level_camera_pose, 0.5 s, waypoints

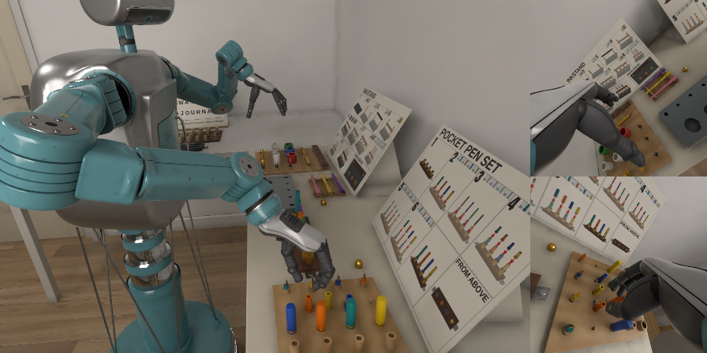R 49 416 489, 7 100 -4, 88 -8 -46, 21, tips 15 29 124, 24 65 125, 6 65 125. L -14 267 1147, 0 100 0, -100 0 -3, 96, tips 15 12 123, 21 -106 124, 4 -106 125. Base. Camera 492, -3 40 92, 100 7 0
R512604372507600496588492454021t500500500i500500500m500500500 L496567537500600500400500497096t500500500i500500500m500500500 B500500500

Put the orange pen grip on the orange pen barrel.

R512615372507600496588492454012t500504500i500495500m500496500
